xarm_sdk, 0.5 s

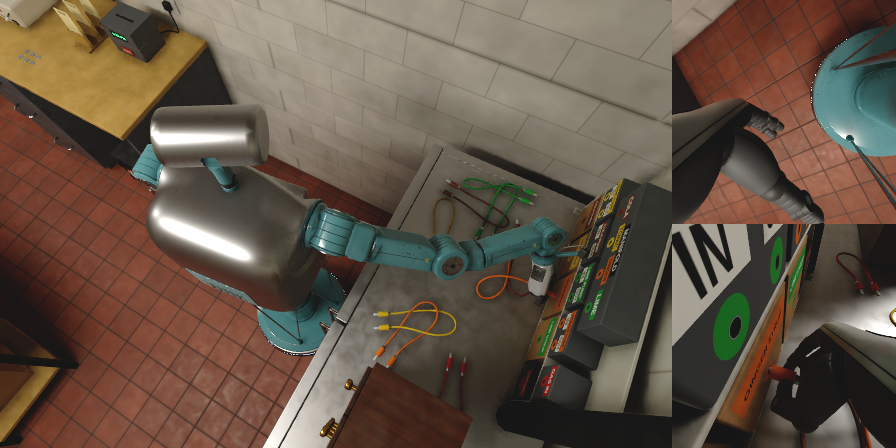R 193 -824 1105, 10 -57 -82, -94 21 -26, 0, tips 15 39 104, 18 62 107, 6 45 63. L 93 231 657, -75 -4 -66, -65 -16 75, 96, tips 15 12 123, 21 -106 124, 4 -106 125. Base. Camera -269 -405 2282, 34 19 -92, 38 -92 -5
right.set_servo_cartesian([192.8, -824.4, 1105.2, -162.3, -30.8, -111.9])
right.set_gripper_position(0)
right.move_thumb(15.0, 38.6, 104.1)
right.move_index(17.9, 62.3, 106.9)
right.move_middle(6.4, 44.8, 62.6)
left.set_servo_cartesian([93.5, 231.4, 656.8, 131.4, 5.1, -82.3])
left.set_gripper_position(850)
left.move_thumb(15.2, 12.0, 123.1)
left.move_index(21.2, -105.7, 124.2)
left.move_middle(4.1, -106.2, 125.3)
base.move(0.0, 0.0, 0.0)

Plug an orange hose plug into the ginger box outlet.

right.set_servo_cartesian([192.6, -822.2, 1105.3, -162.2, -30.5, -112.0])
right.set_gripper_position(1)
right.move_thumb(14.9, 38.4, 104.6)
right.move_index(18.0, 62.2, 107.3)
right.move_middle(6.4, 44.7, 62.6)
left.set_servo_cartesian([93.4, 229.8, 657.5, 131.4, 5.3, -82.3])
base.move(0.0, -0.6, 0.0)
